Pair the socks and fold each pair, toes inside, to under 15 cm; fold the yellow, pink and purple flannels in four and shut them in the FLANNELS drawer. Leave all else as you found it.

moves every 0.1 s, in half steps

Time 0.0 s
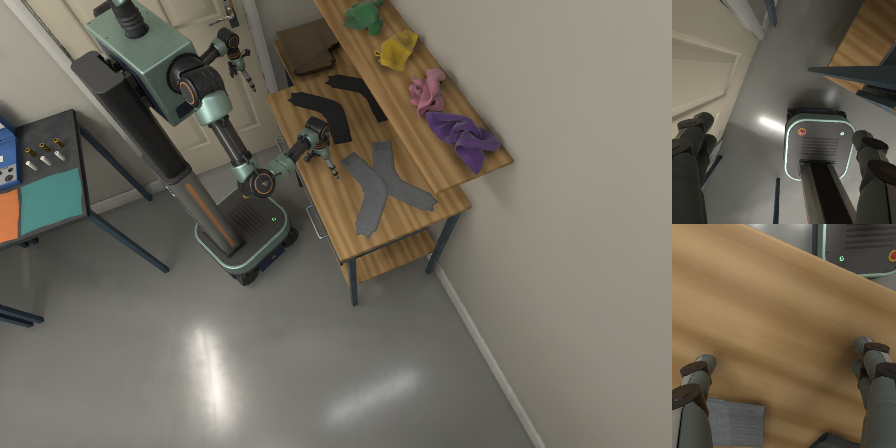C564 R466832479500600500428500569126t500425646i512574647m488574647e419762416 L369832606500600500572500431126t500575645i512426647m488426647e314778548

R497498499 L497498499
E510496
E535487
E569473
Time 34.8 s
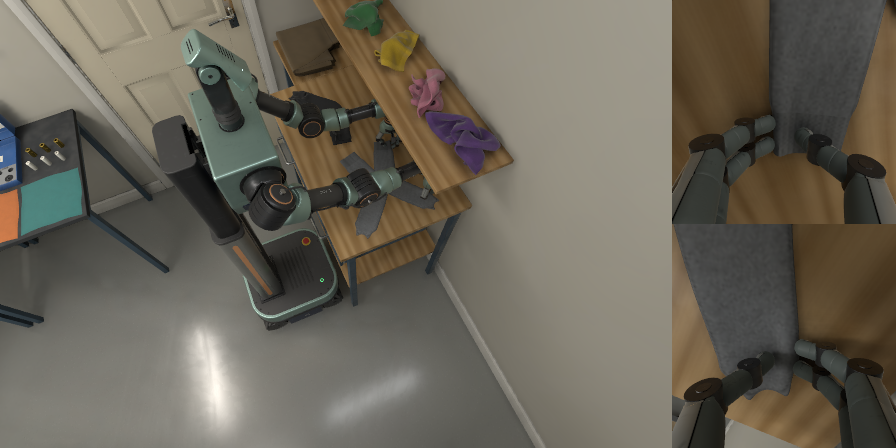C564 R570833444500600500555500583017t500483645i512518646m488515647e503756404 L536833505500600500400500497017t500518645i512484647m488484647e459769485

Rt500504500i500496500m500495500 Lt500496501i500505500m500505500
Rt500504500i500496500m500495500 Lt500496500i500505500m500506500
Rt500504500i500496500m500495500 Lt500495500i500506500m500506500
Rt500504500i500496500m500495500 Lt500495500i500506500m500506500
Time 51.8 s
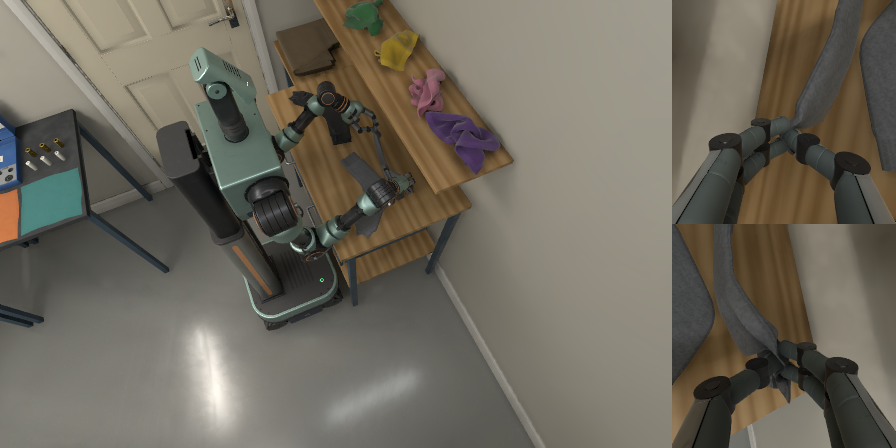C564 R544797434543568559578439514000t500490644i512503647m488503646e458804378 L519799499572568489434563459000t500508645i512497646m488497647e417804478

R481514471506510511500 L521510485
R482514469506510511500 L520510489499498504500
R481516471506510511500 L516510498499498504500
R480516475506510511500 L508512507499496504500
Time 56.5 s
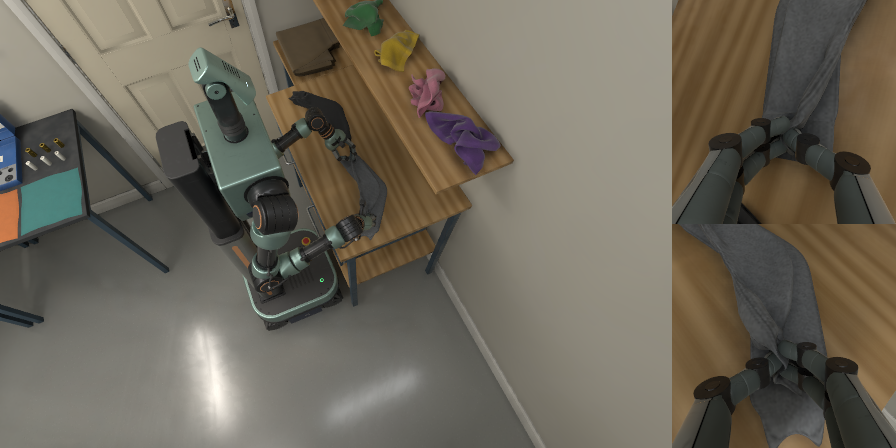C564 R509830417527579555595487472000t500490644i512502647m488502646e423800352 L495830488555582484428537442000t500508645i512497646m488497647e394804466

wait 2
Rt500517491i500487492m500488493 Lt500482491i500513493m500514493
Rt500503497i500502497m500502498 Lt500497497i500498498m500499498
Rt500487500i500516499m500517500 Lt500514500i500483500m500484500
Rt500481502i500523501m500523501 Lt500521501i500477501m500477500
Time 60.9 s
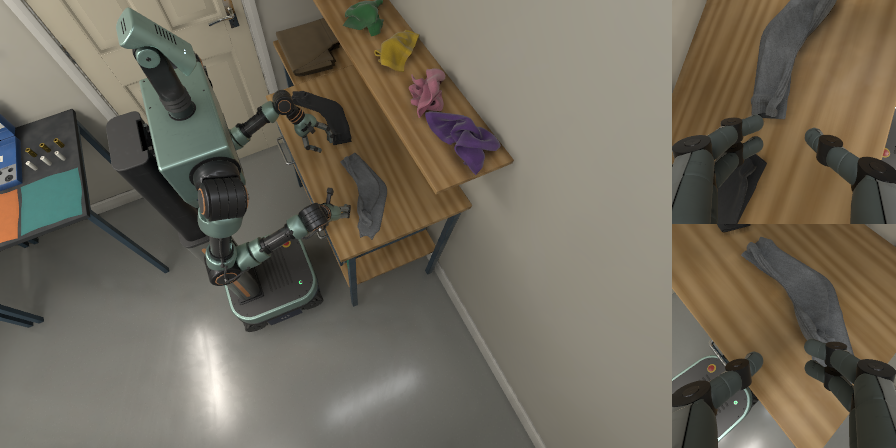C564 R482804414527579555595487471039t500471646i512527647m488528647e395774350 L469804486555582483427537442039t500529645i512473647m488472646e367778464

hold
hold
hold
hold
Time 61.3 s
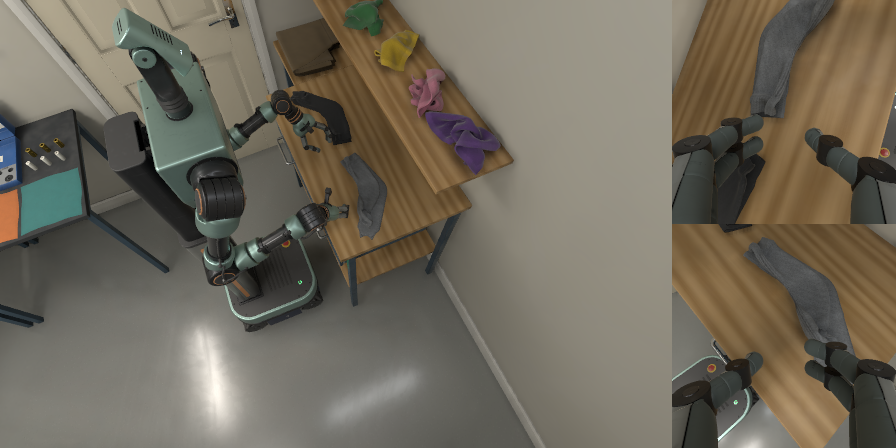C564 R482804414528579555595487471039t500471646i512527647m488528647e394774350 L468804486555582483427537442039t500529645i512473647m488472646e367778464

L485504539507510505500t500502500i500498500m500498500
L472510577512522509500t500507500i500493500m500493500
L467512601515526510500
L467514601515526510500
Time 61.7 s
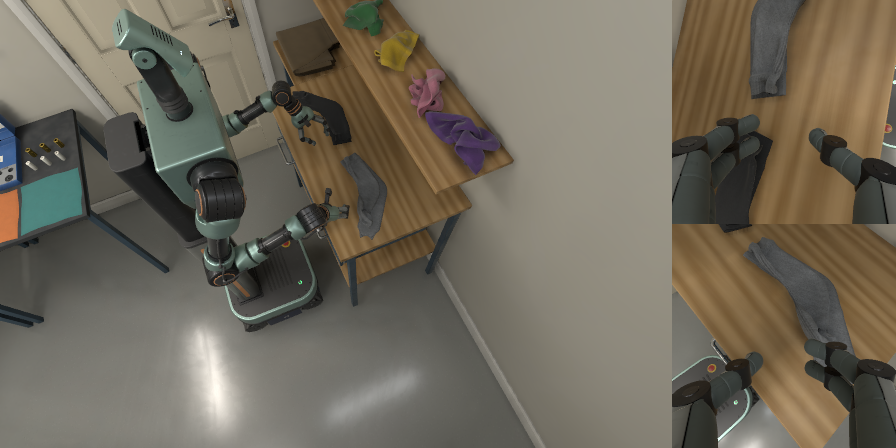C564 R482804414528579555595487471039t500471646i512527647m488528647e394774350 L464806499548586483419537454049t500534645i512468647m488468646e363777487

L470512593513526510500
L468510593515526512500
L469510589515526510500
L468512593515526510500
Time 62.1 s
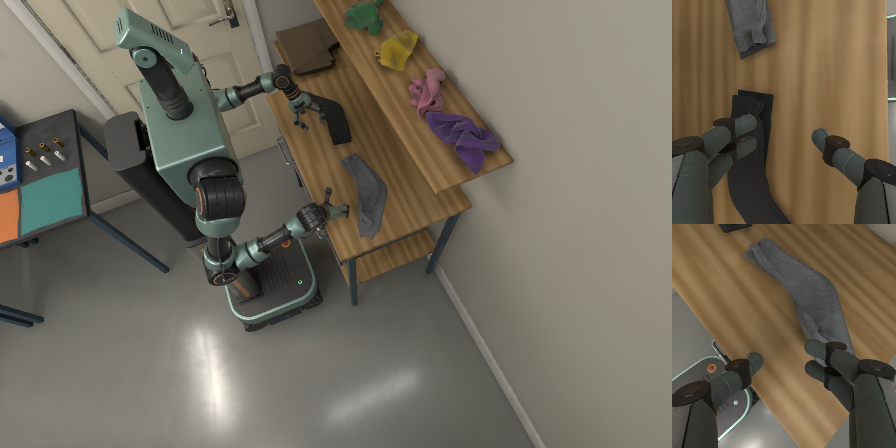C564 R482804414528579555595487471039t500471646i512527647m488528647e394774350 L457809519538591484409533475052t500535645i512466647m488466646e359769512

L468512593515526510500
L467512595517526511500
L468512593517526511500
L469512591515526510500
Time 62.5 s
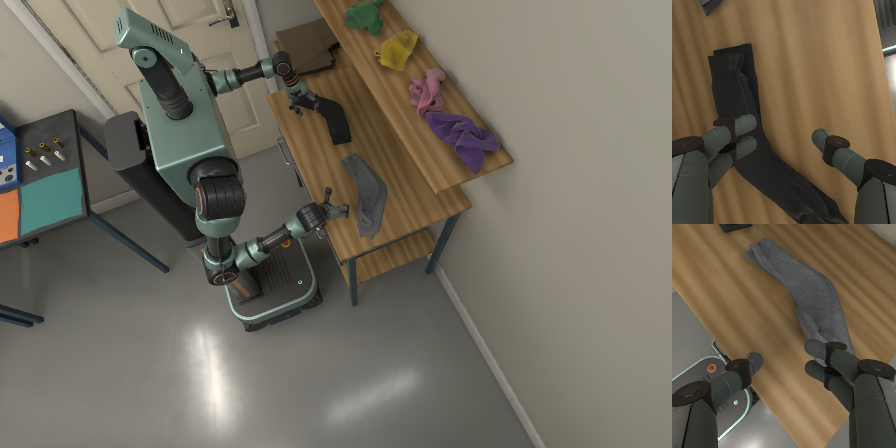C564 R482804414528579555595487471039t500471646i512527647m488528647e394774350 L451812539528595488404528496052t500535645i512466647m488466646e358760525

L469512591515526510500
L470514592515526510500
L469524589513524511500
L471532585509522510500
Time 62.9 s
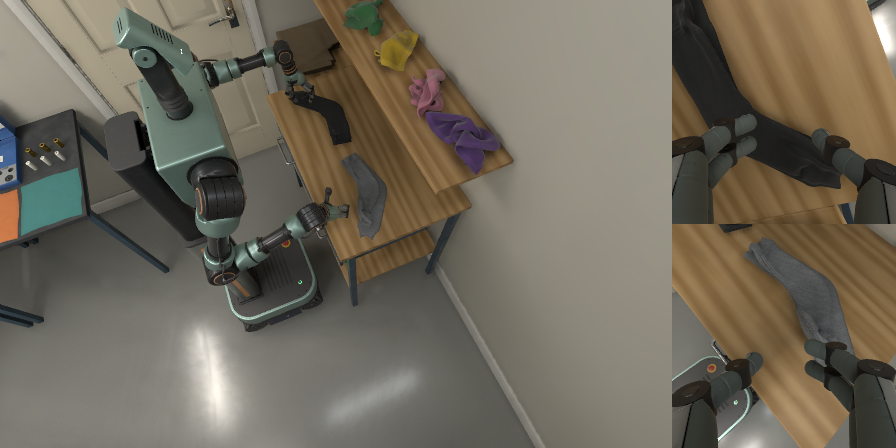C564 R482804414528579555595487471039t500471646i512527647m488528647e394774350 L444816559519598493403520516052t500535645i512466647m488466646e360755531

L473538584507522509500
L474538582507522509500
L474538582509522510500
L474534576507520509500
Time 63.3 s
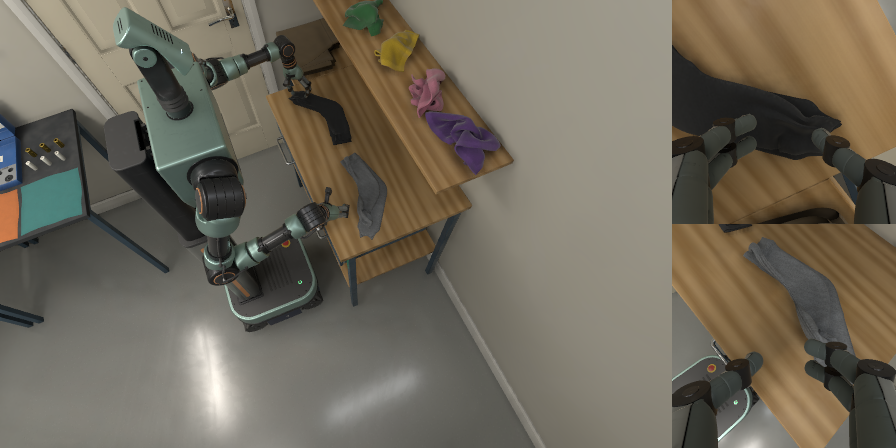C564 R482804414528579555595487471039t500471646i512527647m488528647e394774350 L439825577511599495406512533052t500535645i512466647m488466646e369755533

L484520545504514506500
L492506516
hold
hold
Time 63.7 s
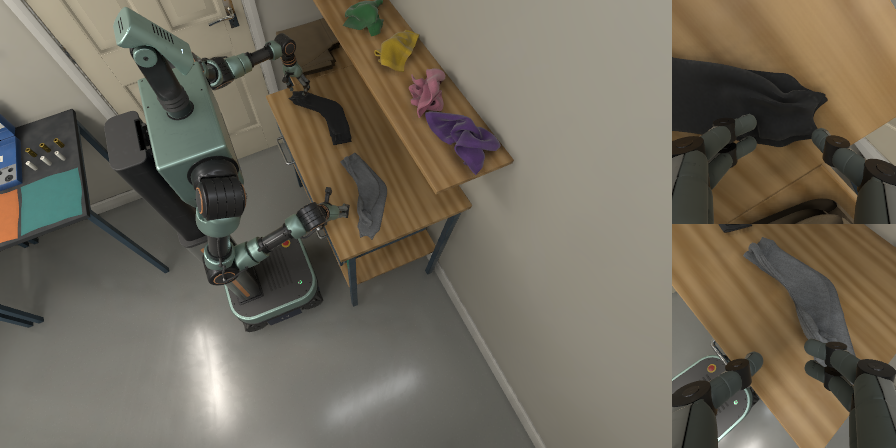C564 R482804414528579555595487471039t500471646i512527647m488528647e394774350 L436828583508600496408509539052t500535645i512466647m488466646e373755534

hold
hold
hold
L501496496
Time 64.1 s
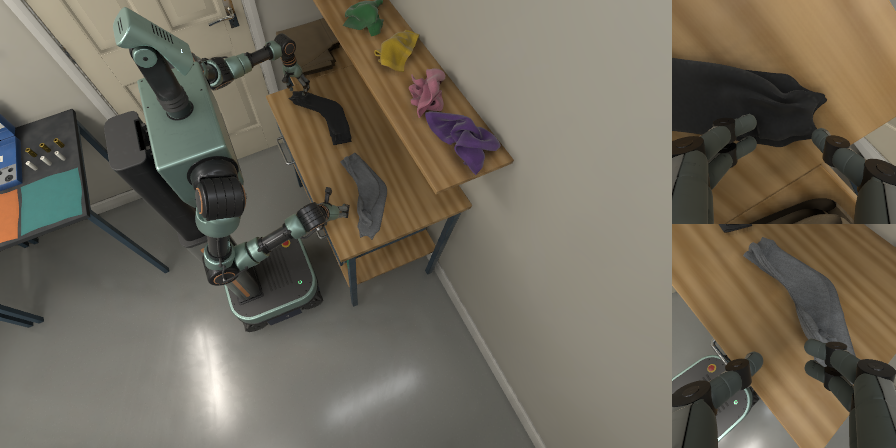C564 R482804414528579555595487471039t500471646i512527647m488528647e394774350 L436828583508600496408509538052t500535645i512466647m488466646e373755534

hold
hold
hold
L491510490502500501500
L485522483503500503500
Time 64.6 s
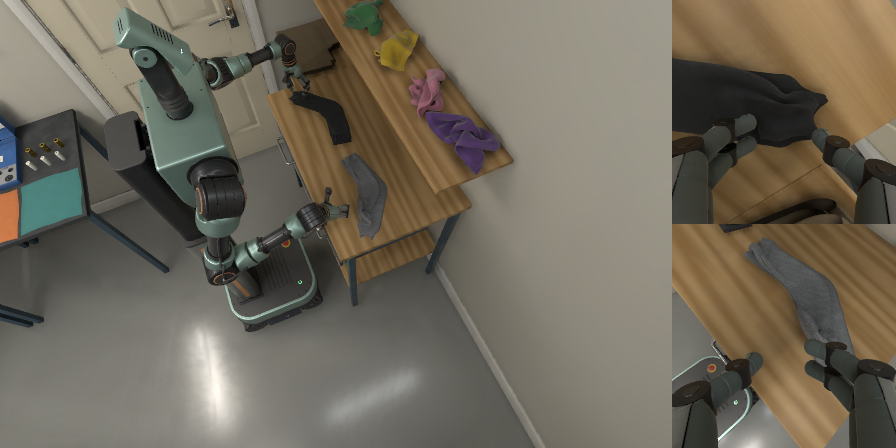C564 R482804414528579555595487471039t500471646i512527647m488528647e394774350 L436828583508600496408509538052t500535645i512466647m488466646e373755533

L489522485
L495514491
L499510497
L499510497
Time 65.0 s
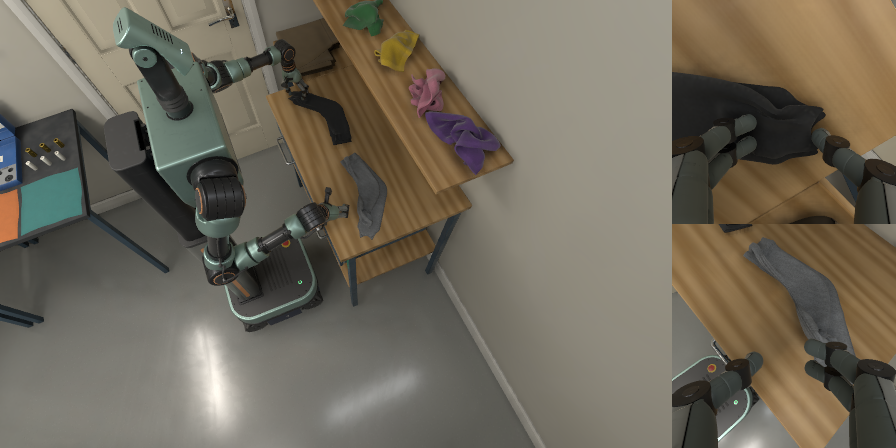C564 R482804414528579555595487471039t500471646i512527647m488528647e394774350 L435833581506600497408507538052t500535645i512466647m488466646e372757532

L501506498
hold
Li500499500
Lt500500501
Lt500496501i500504500m500504501
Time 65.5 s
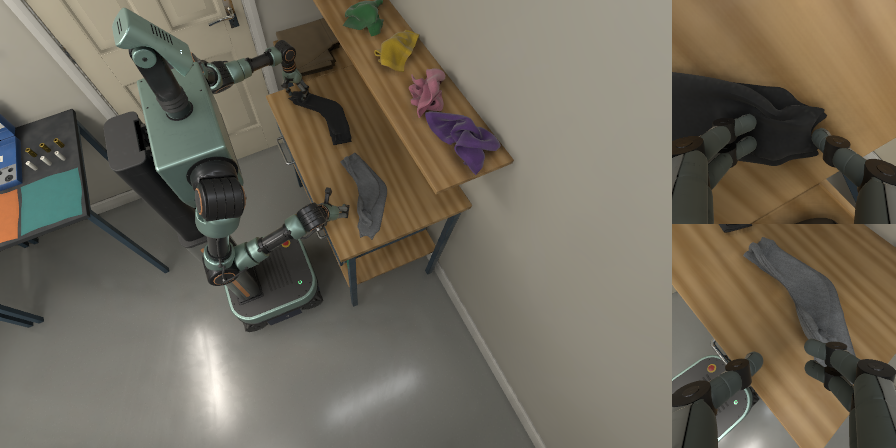C564 R482804414528579555595487471039t500471646i512527647m488528647e394774350 L435833581506600497408507538052t500536645i512466647m488466646e373757531

L501502498i500505500
L503504497t500495500m500505500
L506504496t500494500i500505500m500506500
L507504494i500505500m500506500
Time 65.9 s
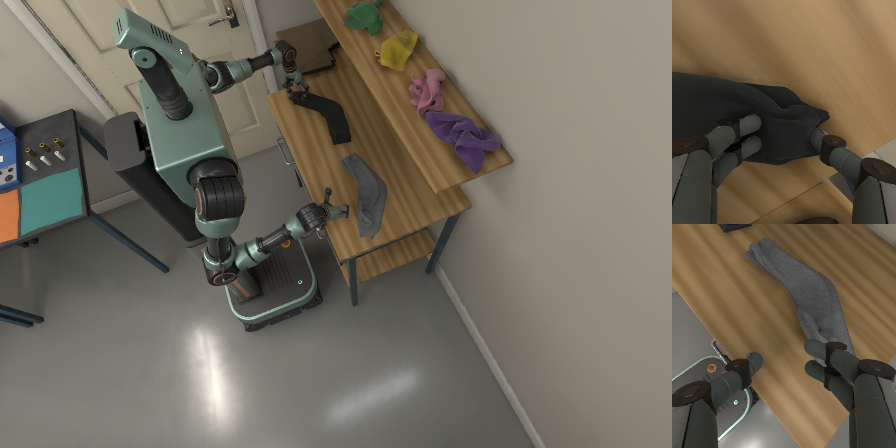C564 R482804414528579555595487471039t500471646i512527647m488528647e394774350 L435833581506600498408506539043t500532646i512471647m488471647e374757531

L505504493t500494500i500505500m500505500
L505504493t500494500i500505500m500506500
L505504493t500494500i500505500m500506500
L507504494t500494500i500505500m500506500
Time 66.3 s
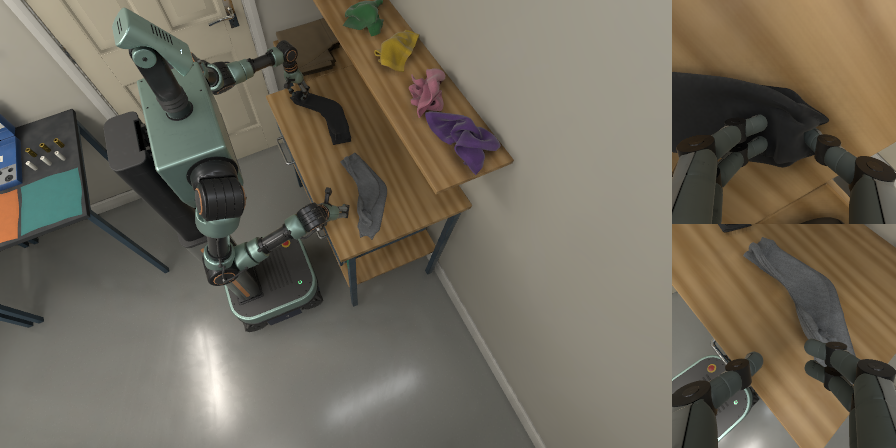C564 R482804414528579555595487471039t500471646i512527647m488528647e394774350 L437833580506600498408507539033t500527646i512477647m488477647e374757531

Lt500494500i500505500m500506500
L504504495t500494500i500505500m500506500
L504504495t500494500i500505500m500506500
L504504495t500494500i500505500m500506500
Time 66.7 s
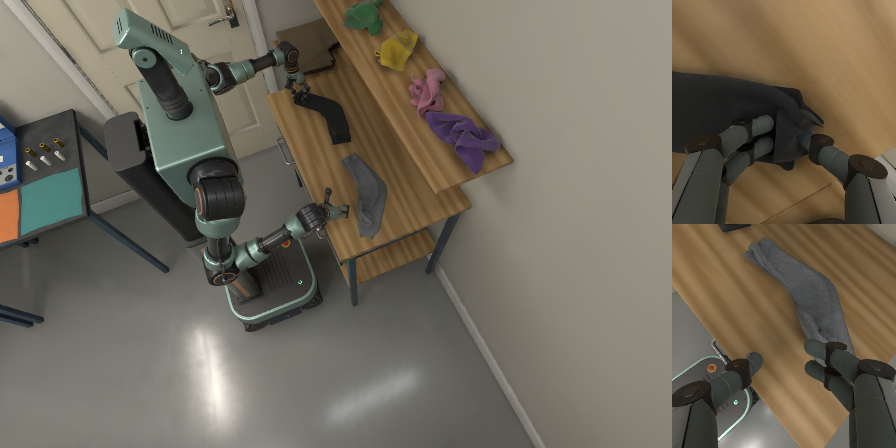C564 R482804414528579555595487471039t500471646i512527647m488528647e394774350 L438833580507600497408507539020t500521646i512483646m488483647e376758530

L504504495t500494500i500504501m500506500
L504504495t500494500i500504501m500506500
L504504495t500494500i500505500m500506500
L502504494t500494500i500505500m500506500
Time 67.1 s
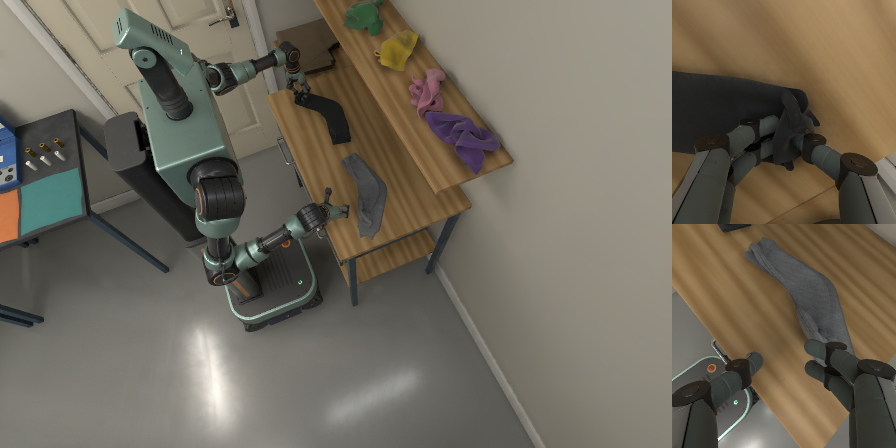C564 R482804414528579555595487471039t500471646i512527647m488528647e394774350 L440833579507600497408507539008t500514646i512489646m488490647e377758530

L501504496t500494499i500505500m500505500
L501506496t500493499i500504500m500506500
L502506494t500493499i500505500m500506500
L502506494t500498499i500505500m500501500
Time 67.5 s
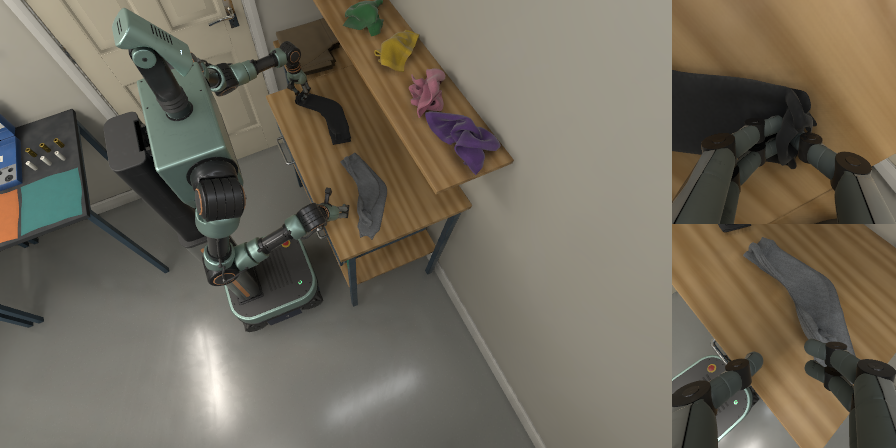C564 R482804414528579555595487471039t500471646i512527647m488528647e394774350 L441833579507600498408507539002t500512647i512493647m488493648e377758530

L501506496i500505500m500500499
Li500506499
Lt500495498i500501499m500502499
Lt500487495i500507497m500508497
Lt500479490i500513494m500514494
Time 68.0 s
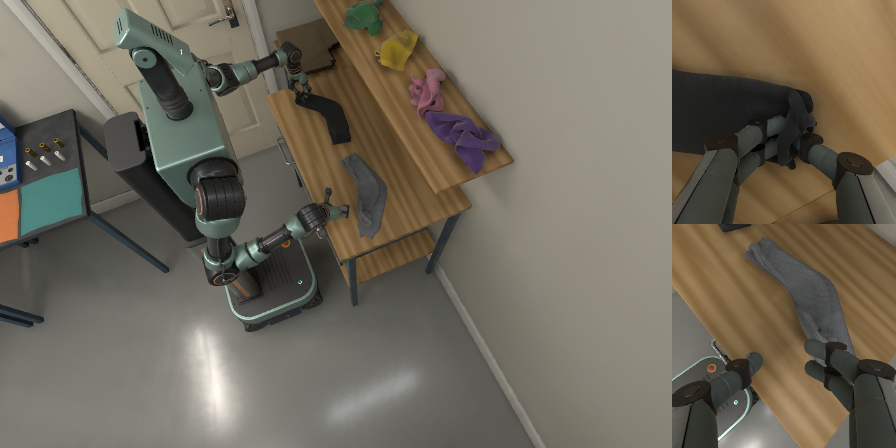C564 R482804414528579555595487471039t500471646i512527647m488528647e394774350 L441833579507600497408507538000t500511646i512495646m488493646e378758530

Lt500475486i500517491m500518491
Lt500476487
hold
Lm500517492
L500494494501502503500
L507478488503506503500
L512464485503508503500
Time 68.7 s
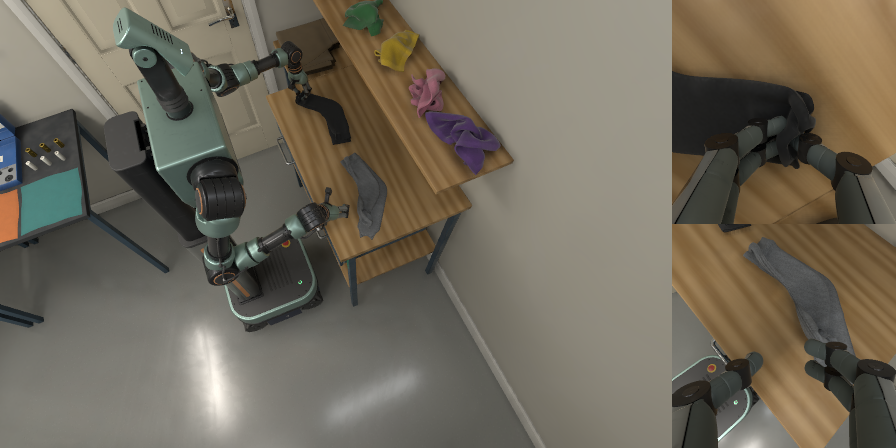C564 R482804414528579555595487471039t500471646i512527647m488528647e394774350 L442831578506600498409506540000t500510646i512495646m488494646e378759529

L513458484503510503500
L516458476506512502500
L521460469509514499500
L524462466510514497500
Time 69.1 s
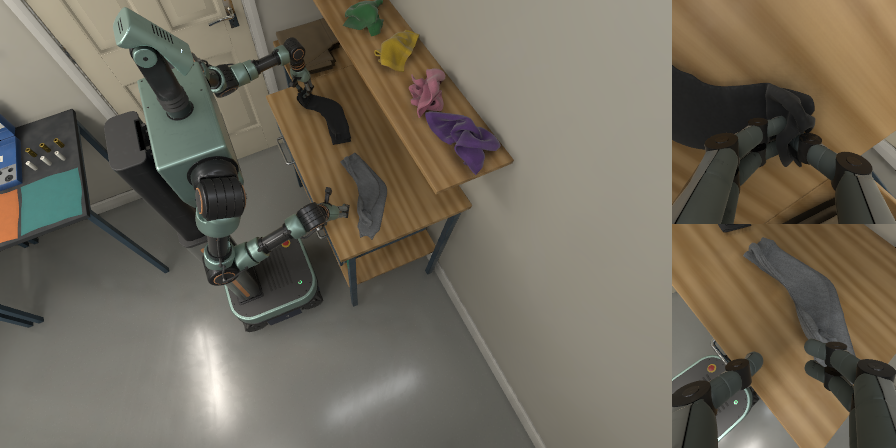C564 R482804414528579555595487471039t500471646i512527647m488528647e394774350 L446823573504600502412503548000t500510646i512495646m488494646e377760528

L525460465510516495500
L525460465512516496500
L525462465512516496500
L525466465510516497500
